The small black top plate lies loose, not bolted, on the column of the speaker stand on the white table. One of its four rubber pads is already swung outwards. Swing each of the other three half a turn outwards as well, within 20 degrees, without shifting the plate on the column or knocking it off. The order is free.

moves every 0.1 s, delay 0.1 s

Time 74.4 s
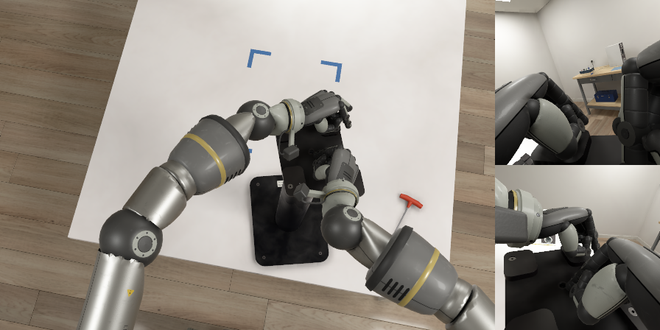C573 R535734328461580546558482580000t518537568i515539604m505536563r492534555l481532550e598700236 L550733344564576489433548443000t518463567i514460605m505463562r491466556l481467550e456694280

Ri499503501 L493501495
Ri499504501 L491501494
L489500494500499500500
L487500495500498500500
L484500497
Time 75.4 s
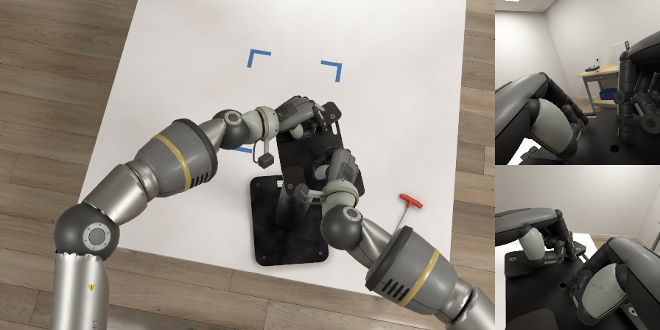C573 R535734328461580546558482580000t518537568i515540604m505536563r492534555l481532550e598700236 L536733343565576492436548440000t518463567i515460604m505463562r491466556l481467550e440689281

Ri499504501 L491501515500497500500
Ri499505501 L494501517500497500500
Ri499504501 L498501517500497500500
Ri499507502 L502500517500496500500
Ri498508503 L505500517500496500500i500498501
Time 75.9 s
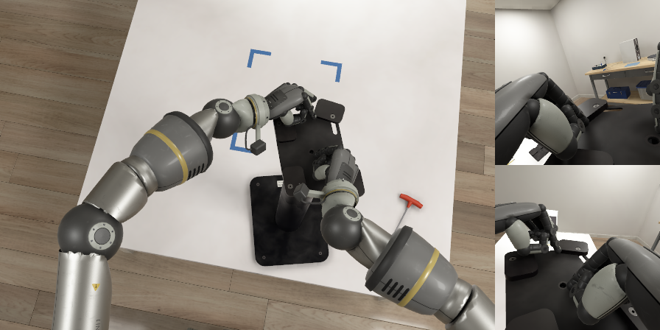C573 R535734328461580546558482580000t518537568i514540604m505536563r492534555l481532550e598700236 L534733351565576496440548436000t518463567i515462604m505463562r491466556l481467550e443691282

L508501515500497500500
Ri499506502 L510501512499497500500i499497501
Ri500501500 L510501510499497500500i499496501
R501505501 L508500507500497500500
R500503501i499501500 L503498503i499496501
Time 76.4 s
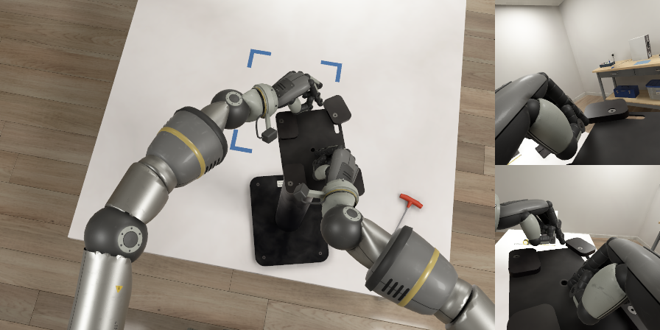C573 R535734328462580546558482579000t518537568i514543605m505536563r492534555l481532550e598700236 L538733357565576499443548433000t518463567i515462604m505463562r491466556l481467550e452694281

R500501500i500496499 L498495501i499496501
R500496500i500499500 L496491501
R499493500499499500500 L493489498500498500500i500498501
R498493500500497500500i500499500 L485488490500492500500
R497495500500496500500 L475490482500488500500
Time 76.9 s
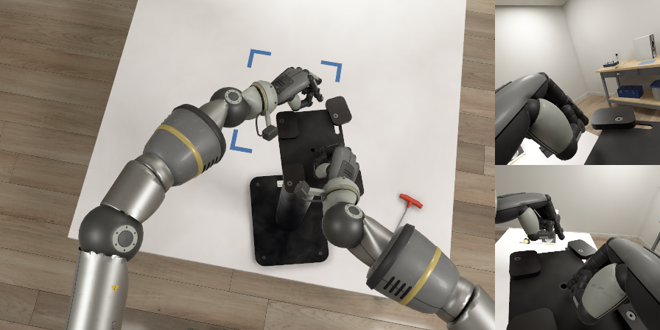C573 R535732328461580544556483581000t518537568i514542605m505536563r492534555l481532550e598699236 L534729356565576503447548430000t518463567i515460605m505463562r491466556l481467550e445688281

R496497499500496500500 L467494475501487501500i499500500
R496498500500496500500i500499500 L463500471500488501500i500501500
R496500500500496500500 L461503469500489501500
R496500501500495500500 L464506471500489501500
R497500500500495500500 L472508477500488500500
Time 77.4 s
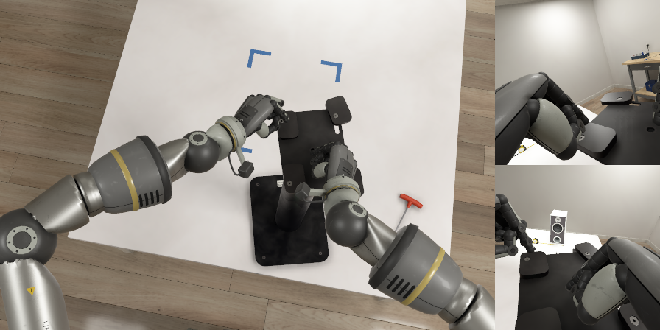C573 R533731328457581541550483585000t518537568i515540604m505536563r492534555l481532550e598698235 L515728341562576519464548420000t518463567i515460605m505463562r491466556l481467550e412691278

R499500500500496500500 L482507485500489500500
L492504493
L498502498
L500501500500500500500
hold
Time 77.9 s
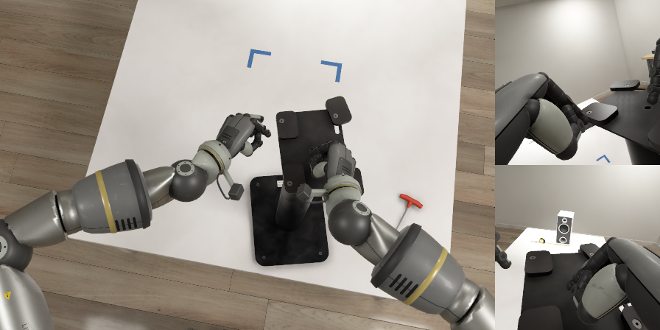C573 R532731328456581540547483587000t518537568i515539604m505536563r492534555l481532550e599698235 L510730337560576525473549417000t518463567i515460605m505463562r491466556l481467550e406696276

hold
R501504502 L503504504
R501508503 L504507507
R501509503 L503508505
R501508502 L501507502
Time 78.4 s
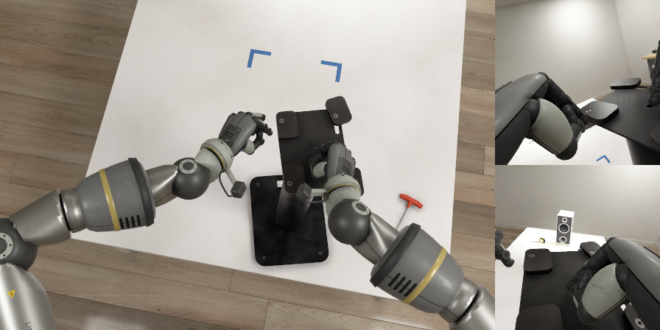C573 R533734329456581540547483587000t518537568i515539604m505536563r492534555l481532550e598700235 L511732339560576525472548417000t518463567i515460605m505463562r491466556l481467550e407697277

R500505500 L500504499
R500505500 L502502498
L505502498
Ri500501500 L508501497
L510500496
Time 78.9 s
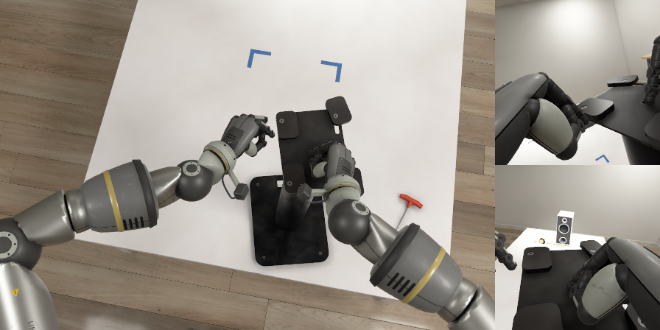C573 R533734329456580540547482587000t518537568i515539604m505536563r492534555l481532550e598700235 L513734338560576525473549417000t518463567i515460605m505463562r491466556l481467550e408699278

L512500497
L514501499
Ri499502501 L516500501
L517500504
Ri499503501 L516500508i499498501
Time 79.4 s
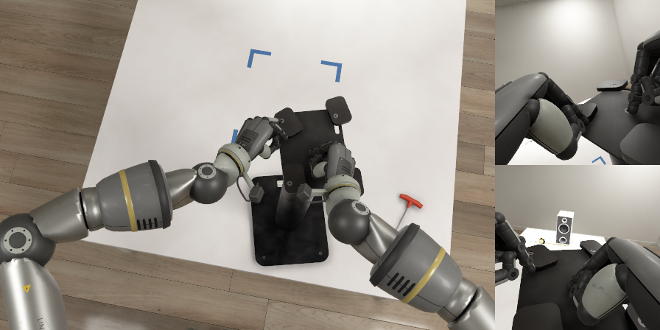C573 R533734329456580540547482587000t518537568i515539604m505536563r492534555l481532550e598700235 L520733338560576525472549417000t518463567i515462604m505463562r491466556l481467550e415699280

L513500511
L511501513i499497501
L508501516i499497501
L506500517i499496501
L502500517
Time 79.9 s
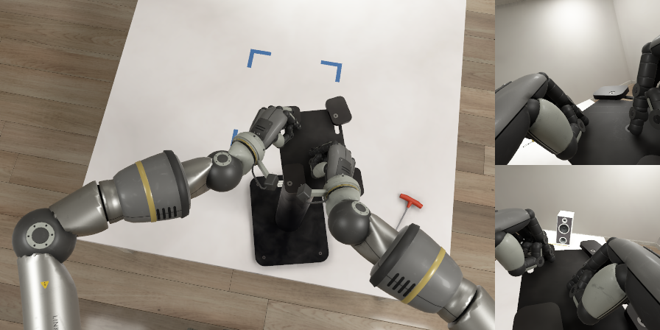C573 R533734329456580540547482587000t518537568i514540605m505536563r492534555l481532550e598700235 L526733345560576525472549417000t518463567i515461604m505463562r491466556l481467550e422699282

L499500517
L495501517i499496501
L492501516
L490500514
Ri499503501 L489500511i499495502
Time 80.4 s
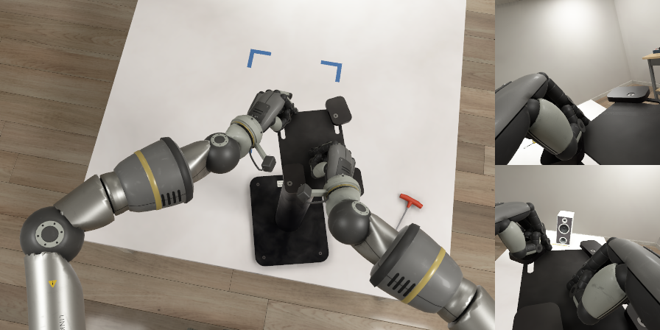C573 R533734329456580540547482587000t518537568i514540605m505536563r492534555l481532550e598700235 L523733353560576525472549417000t518463567i515461604m505463562r491466556l481467550e424698282

L489501508
L490501506
R500504500 L496499504i499498501
R500502500 L501496502i499498501
R500497500 L504492501i500502499
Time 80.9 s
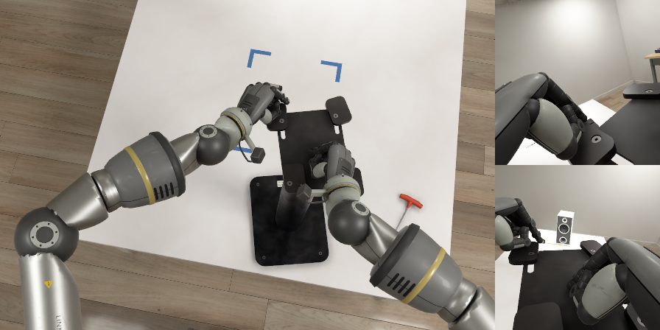C573 R533734329456580540547483587000t518537568i514541605m505536563r492534555l481532550e598700235 L519733355560576525473549417000t518463567i514455606m505463562r491466556l481467550e423697282

R500493500 L503489498i501504499
R501492501500497500500i500500499 L499488486
R503495501500493500500i500498499 L494491471499500500500i500503499
R504497500500492500500 L491494460499500499500
R505499500500493500500 L490499454e469504492
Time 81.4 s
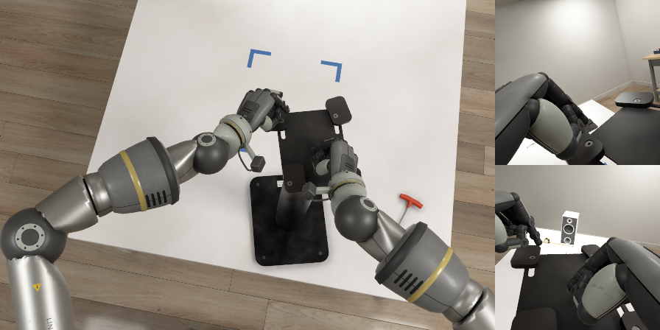C573 R534731329453581536540483590000t518537568i514541604m505536563r492534555l481532550e600699234 L518728345560576525473548417000t518463567i514460604m505463562r491466556l481467550e416695279

R505500501500494500500e503496495 L490503451e473504492
R505500501500494500500 L490503452499500499500e476506492
R504499500500493500500 L491505457e480507493
R504501501500493500500 L493507465e486507495
L496505480e492504497
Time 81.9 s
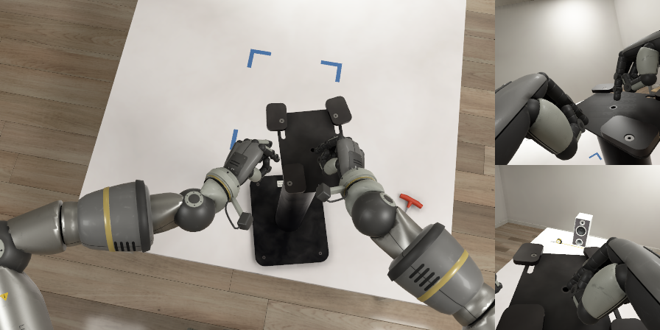C573 R536731329449581530528483594000t518537568i514541604m505536563r492534555l481532550e601697231 L513730321561576524474548416000t518463567i515460604m505463562r491466556l481467550e403698275

Le498501499
L500500500
hold
hold
R500504500 L500504500
R500508500 L500507500
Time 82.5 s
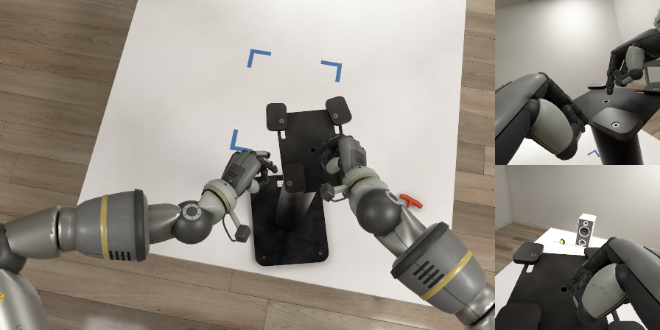C573 R536732329449581530528483595000t518537568i514541604m505536563r492534555l481532550e601698231 L513731319561576524473548416000t518463567i515460604m505463562r491466556l481467550e403698275

R500508500 L500508500
R500507500 L500506501
R500505500 L501504501
R500505500i500502501 L502503502
L504502504
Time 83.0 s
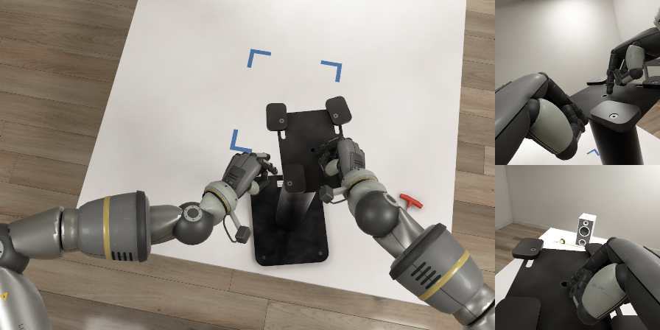C573 R536734329449580530528482594000t518537568i514541605m505536563r492534555l481532550e601699231 L513733319561576524474548416000t518463567i515460604m505463562r491466556l481467550e403701276

Ri500501501 L507501506
R500505501i500499500 L509500507
L511500506
L513500505i500499500
Ri499501500 L516501502
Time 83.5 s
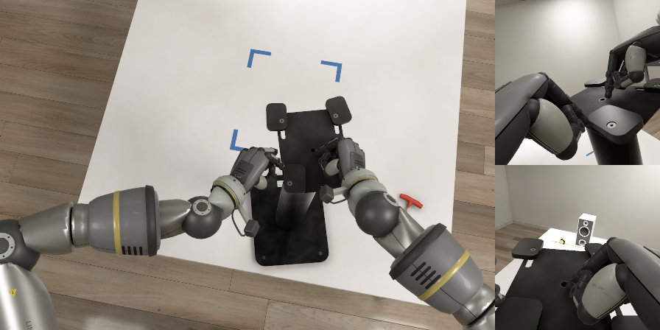C573 R536734329449580530528482594000t518537568i515539604m505536563r492534555l481532550e601699231 L518734322561576524473548416000t518463567i515461604m505463562r491466556l481467550e408701278

L517500500500500499500i500498501
L517500497i499497501
Ri500499500 L515500493
Ri499500500 L514500490i500502499e511496503
Ri500499500 L512500488e509495502
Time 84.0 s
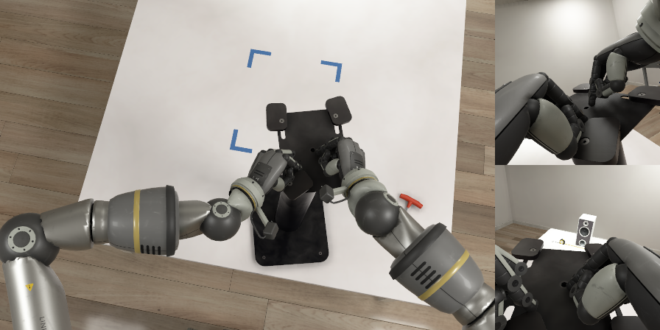C573 R536734329449580530528482594000t518537568i515539604m505536563r492534555l481532550e601699232 L526734320561575524474548416000t518463567i514460605m505463562r491466556l481467550e415701280

Ri499502501 L509500486e508500502
Ri499502501 L505500484i500500501e503501501
L502501484
Ri499503501 L498500485
Ri499504501 L496500485i500499500
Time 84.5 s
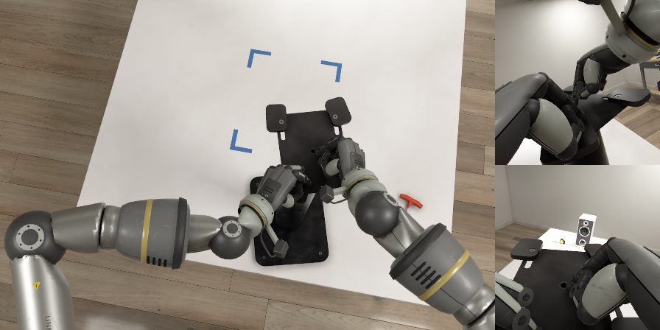C573 R536734329449580530528482594000t518537568i515538604m505536563r492534555l481532550e601699231 L529734312561575524474548416000t518463567i514458605m505463562r491466556l481467550e417701281

L493500487i499498501
Ri499505501 L491501489
L490501492i501505499
Ri498507502 L491500494i501507498
R500503500i499505502 L496499497i501505499
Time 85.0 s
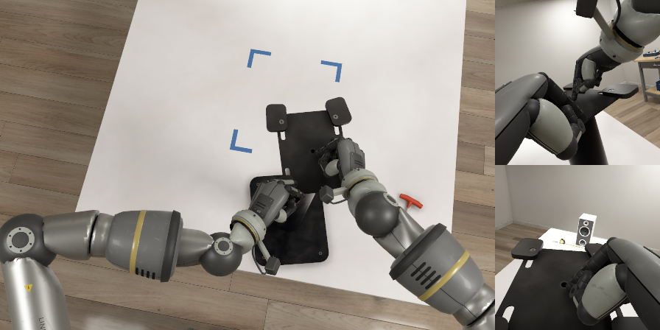C573 R536734329449580530528482594000t518537568i515538604m505536563r492534555l481532550e601699231 L525733306561575524474548416000t518463567i514458605m505463562r491466556l481467550e413701280

R500501500 L502496500i501505498
R500497501i499506502 L504492501
R500493501 L503490501500501500500i499500500
R500493500i500501500 L502493500i500499500
Ri500497499
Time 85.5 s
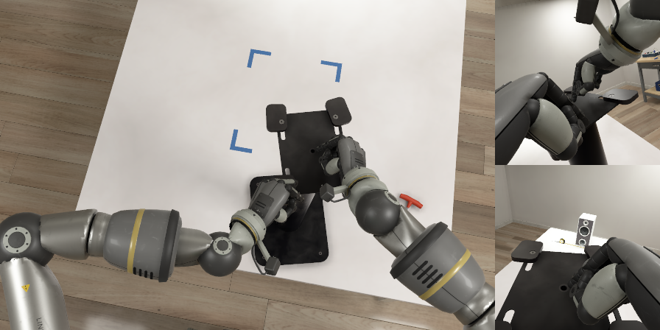C573 R536732329449581530528483595000t518537568i514544606m505536563r492534555l481532550e601698231 L526730306562575523473548416000t518463567i515462604m505463562r491466556l481467550e413699279

Li500497501
Li500499501
R500499499i500499500 L499499500500499500500
R503492493502503501500 L494492502500497500500i499500500
R508484486505507502500 L487484505500495499500
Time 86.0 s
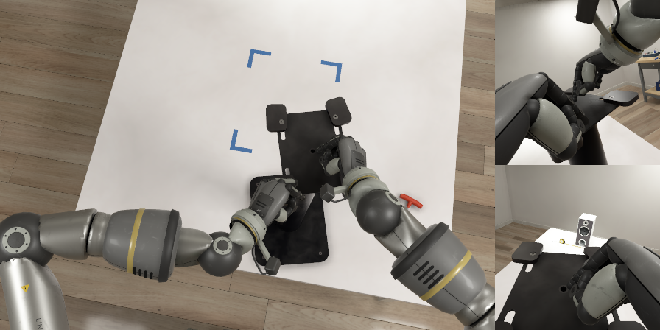C573 R537731328449580531529482594000t518537568i514541605m505536563r492534555l481532550e602698230 L525729306561575524475548416000t518463567i515461604m505463562r491466556l481467550e413698279

R515480477506509502500 L478481508500494498500
R519480470506509501500 L471483511500494498500i500499500e474490489
R521483467505509500500 L467485513501495498500
R521484466505508500500 L467486513501495498500
R522485466504508500500 L467488513500495498500
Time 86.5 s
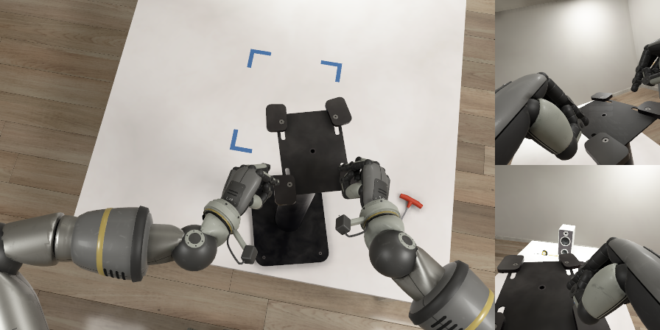C573 R547721313454575548545473585000t518537568i514541605m505536563r492534555l481532550e611699214 L510720312561573531485549414000t518463567i515462604m505463562r491466556l481467550e400695273

R522484467505508500500 L467487513500495498500i500499501
R521485467505508500500 L467487513500494498500
R519486470505507499500 L470487512500495499500
R512491482503505499500 L482492507501497499500i500499500
R504497494 L494497503
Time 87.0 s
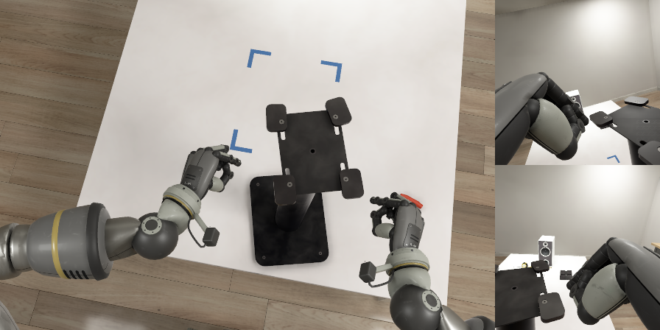C573 R557713298462571560555466576000t518537568i514541605m505536563r492534555l481532550e616701197 L494713318560571537494550414000t518463567i515461604m505463562r491466556l481467550e389694266

hold
hold
Li500501500
Lt500500507i499494502m500500503
Lt498506523i499477504m499497517r500501511l501502504
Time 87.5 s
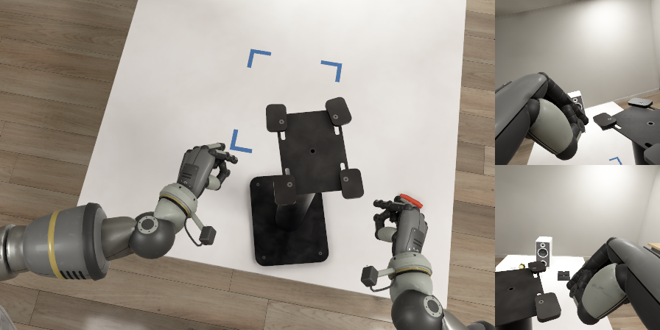C573 R557713298462571560555466576000t518537568i514541605m505536563r492534555l481532550e616701197 L494713318560570537495550414000t518463569i515459605m505464563r491466556l481467550e388694266

Lt496526535i501462502m498480535r499493532l500500522
Lt495545528i503463499m499454537r498463545l498479539
Lt497541513i501473496m499456524r498449534l494449531
Lt499523501i502485497m500467508r499457514l493447512
Lt500509498i502493498m500485500l498466497
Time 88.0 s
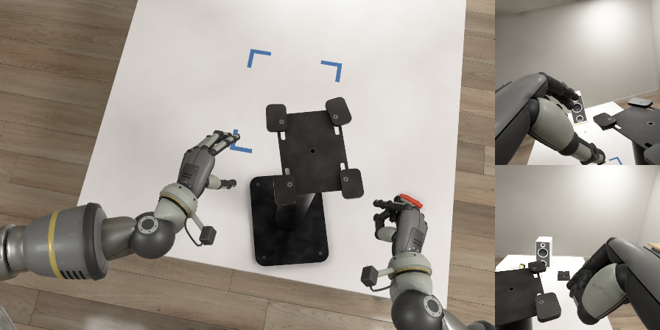C573 R557713298462571559555466576000t518537568i514541605m505536563r492534555l481532550e616701197 L494713318560570537495550414079t513507604i516413605m503417606r489421604l476426591e389694266

Lr500488498l500487495
hold
Lm500499500l501498499
Rt500500501i500502500
Rt499498514i499514503m500501509r500499504l500500501
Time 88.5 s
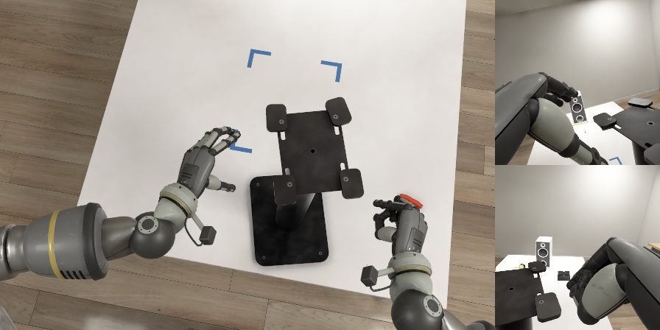C573 R557713298462571559555466576000t518537568i514541605m505536563r492534555l481532550e616701197 L494713318560570537495550414081t513510603i518413605m503410605r489410602l477413586e389694266

Rt497484532i500531503m499510527r499500521l501498512
Rt496465534i501543500m498535539r498522542l499509533
Rt496456521i503533498m499546532r497552541l496537539
Rt498468506i504522496m500538515r499551524l494555522
Rt499484498i503510497m500521501r500535504l497542504
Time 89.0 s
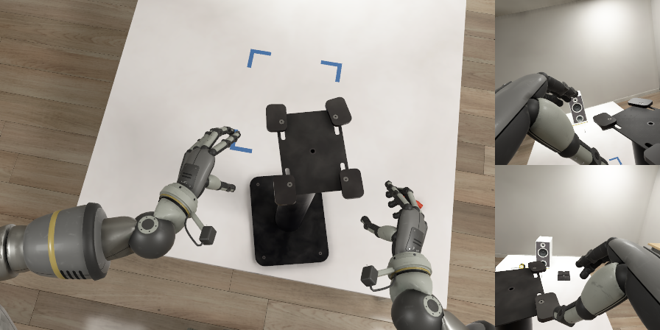C573 R557713298462571559555466576073t513496605i516584606m504578606r489575604l478565592e616701197 L494713318560570537495550414081t513510603i518413605m503410605r489410602l477412585e389694266

Rt500494498m500511499r500515498l499520495
Ri500503499l500509496
hold
hold
hold
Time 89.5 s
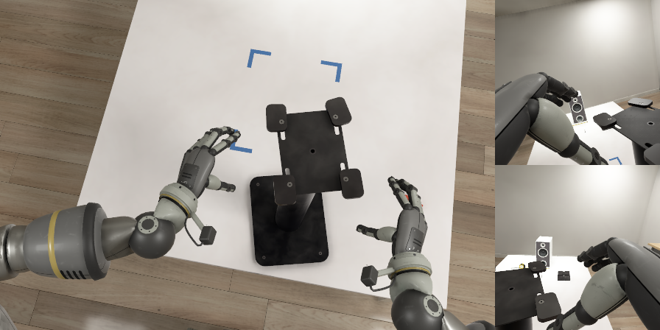C573 R557713298462571559555466576081t513490603i518589604m504589605r489590602l476588586e616701197 L494713318560570537495550414081t513510603i518413605m503410605r489410602l477412585e389694266

hold
hold
hold
hold
hold
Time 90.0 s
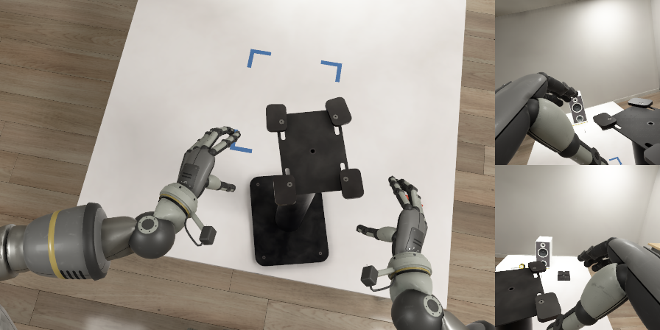C573 R557713298462571559555466576081t513490603i518589604m504589605r489590602l476588586e616701197 L494713318560570537495550414081t513510603i518413605m503410605r489410602l477412585e389694266

hold
hold
hold
hold
hold
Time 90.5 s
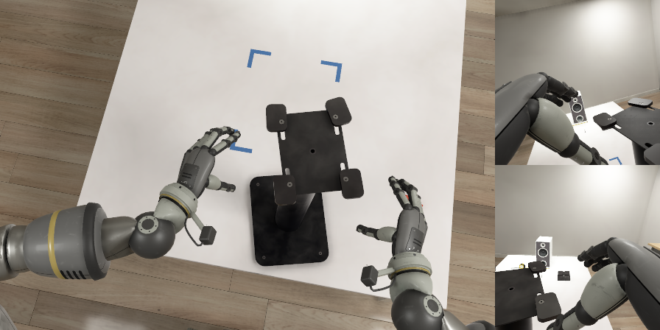C573 R557713298462571559555466576081t513490603i518589604m504589605r489590602l476588586e616701197 L494713318560570537495550414081t513510603i518413605m503410605r489410602l477412585e389694266

done
